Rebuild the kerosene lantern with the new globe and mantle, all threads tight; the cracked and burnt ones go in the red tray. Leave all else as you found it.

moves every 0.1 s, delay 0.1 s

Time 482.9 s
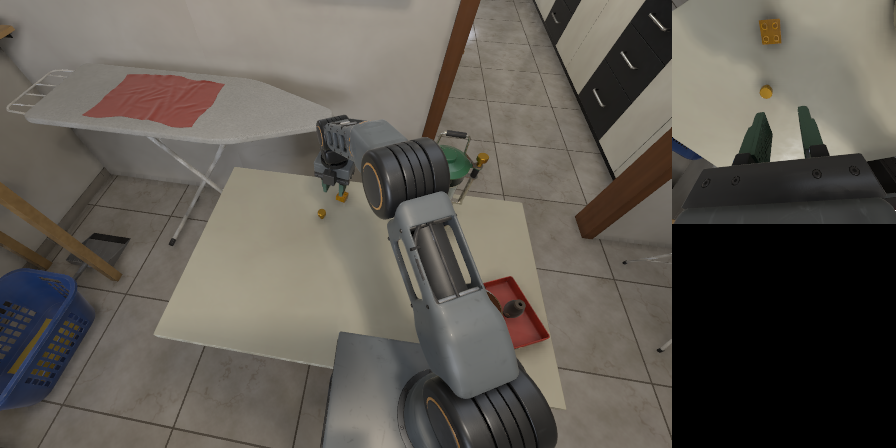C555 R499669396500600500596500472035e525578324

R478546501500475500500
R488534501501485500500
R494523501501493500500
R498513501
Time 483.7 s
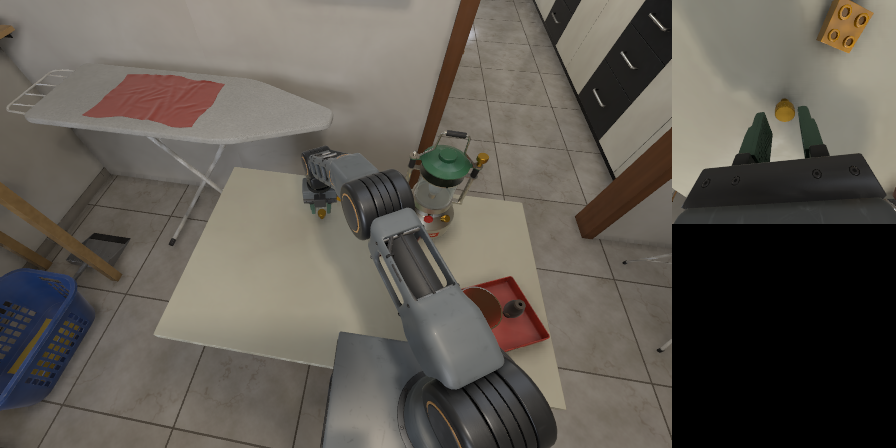C555 R491690397500600501600500503035e519598328

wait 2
R501506500
R501511499500500501500
R501513499
R500510500
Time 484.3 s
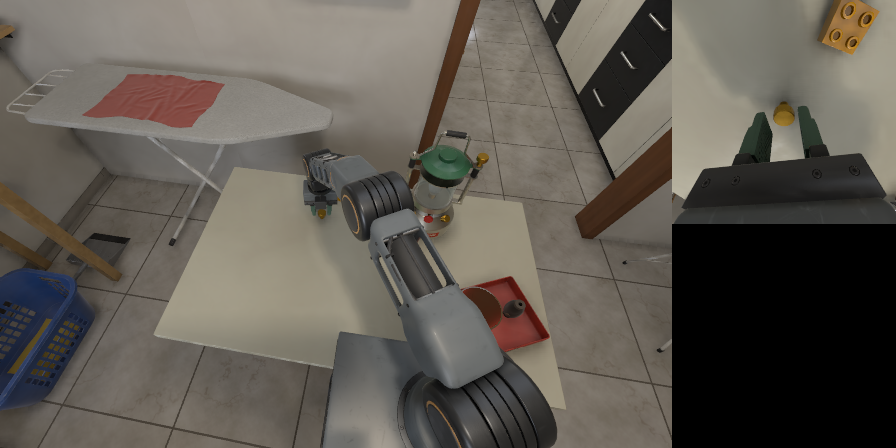C555 R491692396499600501600501503035e519599329

R500507500
R500503500
R500501500
R500501500500500500465
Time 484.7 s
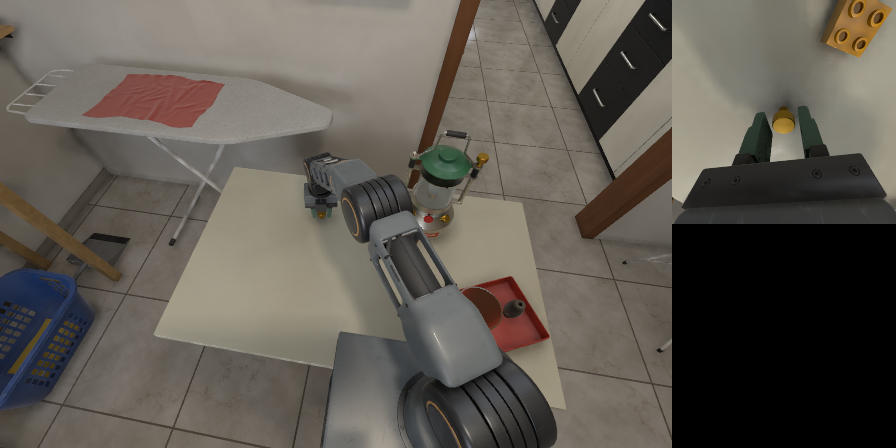C555 R491695397499600501600501503035e519601329

hold
hold
hold
hold
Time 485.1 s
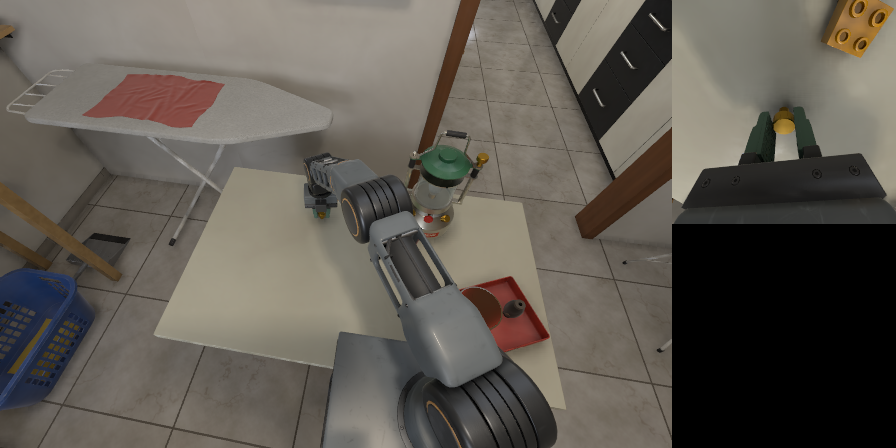C555 R491695397499600501600501503025e519602329

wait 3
R500494500
R501486500500498500500
R504471500500491500500
R508459501500482500500
